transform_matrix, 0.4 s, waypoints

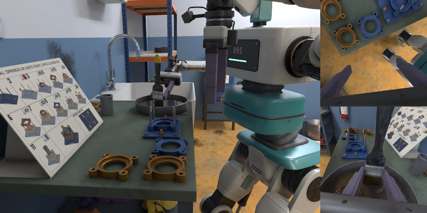R 329 -325 73, 58 69 -43, 78 -62 4, 50. L 319 164 187, 1 0 -100, -65 -76 -1, 128. Base. Camera 648 726 331, -28 -92 -27, -95 30 -2
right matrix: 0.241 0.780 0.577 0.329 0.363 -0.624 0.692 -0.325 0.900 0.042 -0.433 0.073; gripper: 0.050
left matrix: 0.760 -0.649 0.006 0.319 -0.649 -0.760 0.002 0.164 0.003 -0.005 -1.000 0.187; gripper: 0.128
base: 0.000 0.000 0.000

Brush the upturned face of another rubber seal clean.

right matrix: 0.322 0.776 0.542 0.342 0.310 -0.628 0.714 -0.337 0.894 -0.062 -0.443 0.071; gripper: 0.040
left matrix: 0.761 -0.649 0.005 0.319 -0.649 -0.761 0.003 0.163 0.002 -0.005 -1.000 0.187
